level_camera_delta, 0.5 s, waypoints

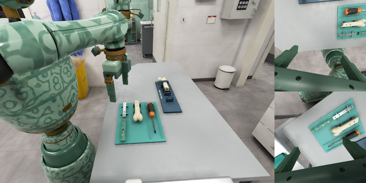R -74 265 425, 0 100 0, 28 0 96, 110. L -67 180 768, 0 100 0, -28 0 -96, 110. Base. Camera 1345, -2 54 84, 100 3 0

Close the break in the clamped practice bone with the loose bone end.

R500500500500500500500 L498499500500500500500 B525519491
